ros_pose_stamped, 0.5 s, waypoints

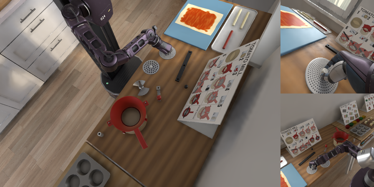R 507 57 15, -3 21 -98, 99 17 1, 6, tips 13 27 105, 13 53 105, 5 37 56, -8 34 50, -18 33 45. Base. Camera 815 -501 883, -32 24 -92, 83 54 -14
pose: {position: {x: 0.5073, y: 0.0565, z: 0.0151}, orientation: {x: -0.640, y: -0.761, z: -0.070, w: 0.079}}
gripper: {position: 0.0056}
thumb: {thumb_x: 0.0127, thumb_y: 0.0269, thumb_z: 0.1046}
index: {index_x: 0.0127, index_y: 0.0534, index_z: 0.1054}
middle: {middle_x: 0.0054, middle_y: 0.0368, middle_z: 0.0558}
ring: {ring_x: -0.0081, ring_y: 0.0342, ring_z: 0.0497}
little: {little_x: -0.0177, little_y: 0.0332, little_z: 0.0453}
base: {forward: 0.0000, left: 0.0000, turn_left: 0.000}

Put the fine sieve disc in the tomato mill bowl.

pose: {position: {x: 0.5082, y: 0.0454, z: 0.0316}, orientation: {x: -0.646, y: -0.756, z: -0.070, w: 0.079}}
gripper: {position: 0.0000}
thumb: {thumb_x: 0.0128, thumb_y: 0.0377, thumb_z: 0.1014}
index: {index_x: 0.0147, index_y: 0.0413, index_z: 0.1017}
middle: {middle_x: 0.0055, middle_y: 0.0377, middle_z: 0.0533}
ring: {ring_x: -0.0081, ring_y: 0.0358, ring_z: 0.0477}
little: {little_x: -0.0180, little_y: 0.0346, little_z: 0.0439}
base: {forward: 0.0001, left: 0.0001, turn_left: 0.000}
